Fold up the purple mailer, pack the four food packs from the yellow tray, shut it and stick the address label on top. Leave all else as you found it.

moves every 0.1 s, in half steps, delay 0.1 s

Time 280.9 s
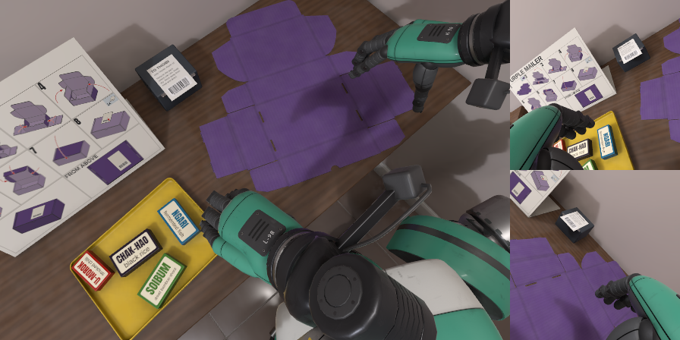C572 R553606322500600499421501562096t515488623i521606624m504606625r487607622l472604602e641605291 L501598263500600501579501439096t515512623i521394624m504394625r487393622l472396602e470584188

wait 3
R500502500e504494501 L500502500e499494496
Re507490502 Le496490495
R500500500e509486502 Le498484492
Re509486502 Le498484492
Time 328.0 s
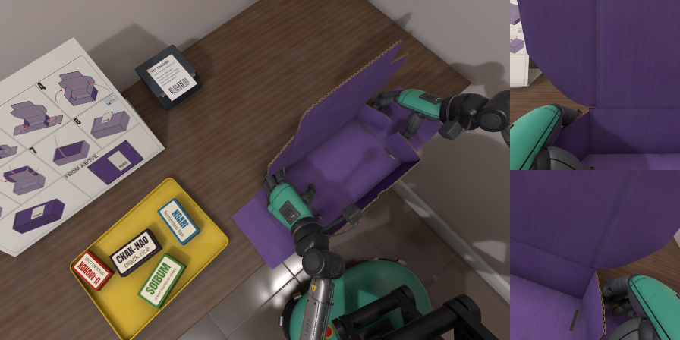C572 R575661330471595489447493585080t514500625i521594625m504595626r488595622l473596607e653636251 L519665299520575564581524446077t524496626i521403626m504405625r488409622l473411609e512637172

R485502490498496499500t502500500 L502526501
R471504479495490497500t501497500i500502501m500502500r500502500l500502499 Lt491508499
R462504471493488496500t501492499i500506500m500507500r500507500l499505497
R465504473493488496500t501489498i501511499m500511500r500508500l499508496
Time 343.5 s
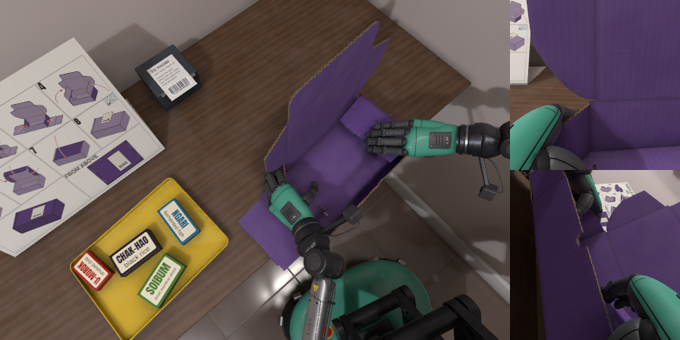C572 R576662318467586538406472482096t512492623i521601626m504608625r488607621l471604602e680624255 L519666300520574564581524447076t533495625i521403626m504405625r488408622l473409608e513637172

R506502521513476494500t503496500
Rt503497500m500497500
hold
Rm500498501
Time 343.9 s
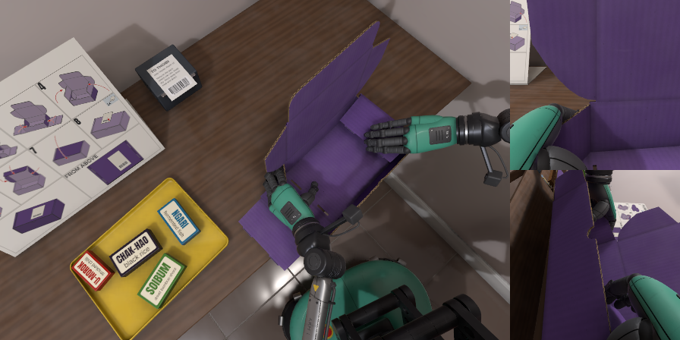C572 R576662320465585539408475470096t515487623i522602625m504606625r488607621l471604602e679623257 L519666300520574564581524447076t533495625i521403626m504405625r488408622l473409608e513638172

Ri498493501
R501500510499498496500t500513504i499489503m500494501r500494501l501497502
R499498517497488488500t500530505i499483503m500490501r500491501l501494503
R496496522495480483500t501545502i499474503m500485501r500492500
R492494523492474479500t500537500i499473502
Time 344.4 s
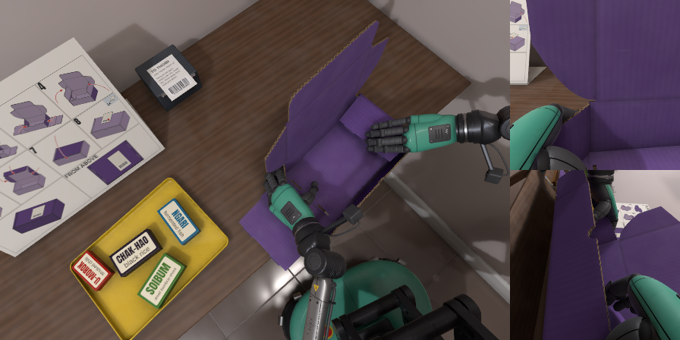C572 R577662321467587536408480466078t516505627i521596627m504599626r488600622l472600605e676622262 L519666300520574565581525447076t533495625i521403626m504405625r488408622l473409608e513638172

R490496522491474478500t499525497i499477497m500490499r500496500l500497502
R485494521493474477500t501531487i499464488m500472495r500492500l500493503
R485498521491474478500t503540480i499460486m500465494r500487500l500488504
R483502520489472478500t502537480i500472490r500484500l500485503
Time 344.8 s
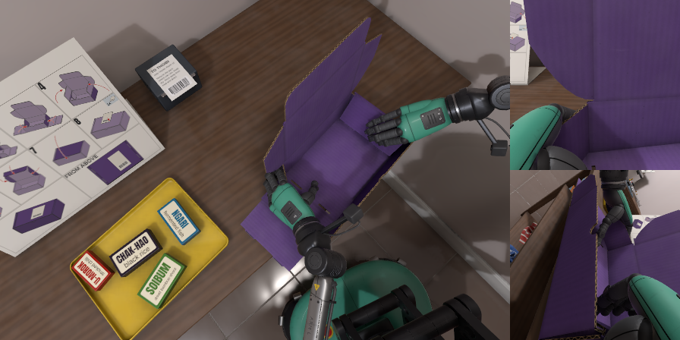C572 R576662326476593527413492451022t517531625i520562623m504574624r488592622l473594607e666618272 L519666300519574565581525447076t533495625i521403626m504405625r488408622l473409608e513638172

R475508516489474483500t501532483i500485495m501489498r500483500l500483501
R473514516494478485500t500533483m501495500r500483500l500483500
R472520517497482490500m500496500r500483500l500484500 L499522498
R470528517501486496500r500487500l500488500
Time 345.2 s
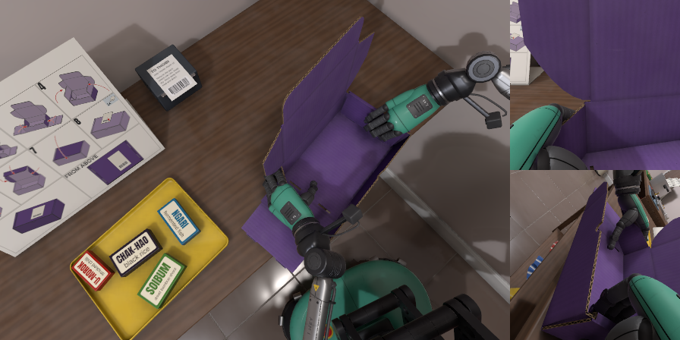C572 R574663329483597519422499437011t519534623i521557623m505561623r488570622l473572609e654614279 L519666300519574565582525448075t533494625i520402626m504405625r488408622l473409608e514638172

R471532515502492499500t501532483i499485494m500495498
Rt501532484r500493498
Rm500496499r500493497l500497499
R487530506
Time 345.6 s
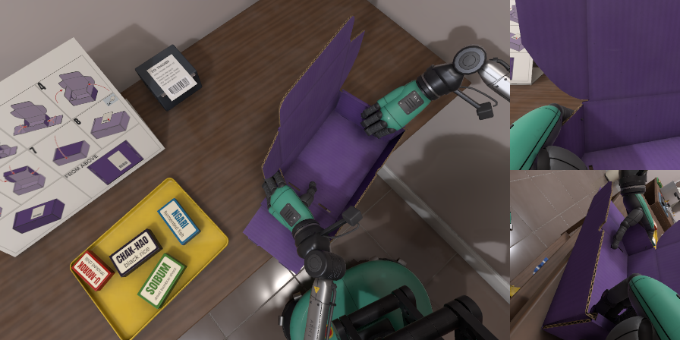C572 R571663330483597519425500434011t519532623i520556622m504560622r487562622l473563610e650613280 L518666299519573565582525449075t533493625i518401625m504405625r488408622l473409608e514638172

hold
hold
hold
hold
R490530507
hold
hold
hold
hold
R490530509
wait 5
R492530509
hold
hold
hold
R493530510
R495530512
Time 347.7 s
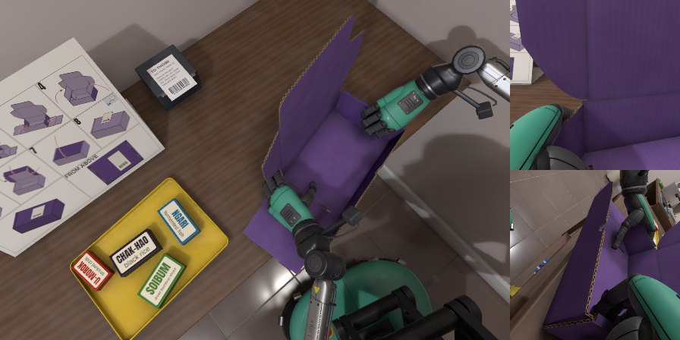C572 R571663331483597519426500433011t519532623i520556622m504560622r487562621l472562609e650613280 L518666299518573565582525449075t533493625i518401625m504405625r488408622l473409608e514638172

R495530512497502503500
R498530513
R498530515
R500530515496500501500
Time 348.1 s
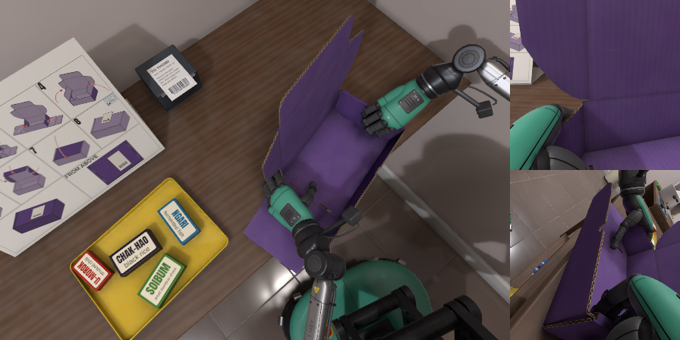C572 R571663331482597518426499433011t519533622i520556622m504560622r487562621l472563609e650613280 L518666299519573565582525448076t533493625i518401625m504405625r488408622l473409608e514638172

R500530515
R502530514496502501500
R504530513
R505530515497504503500
